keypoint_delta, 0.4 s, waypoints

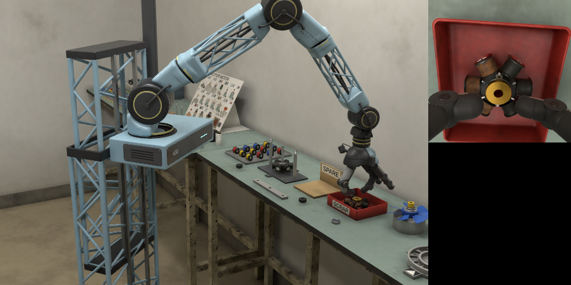R 496 734 1763, 0 100 0, 89 0 46, 31, tips 0 -28 158, 30 125 157, 0 26 160, -30 125 157. Base. Camera 793, 0 30 96, 100 1 0

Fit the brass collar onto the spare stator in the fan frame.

R499518500498501498506499502t500500500i500500500m500499500r500500500 B500500500
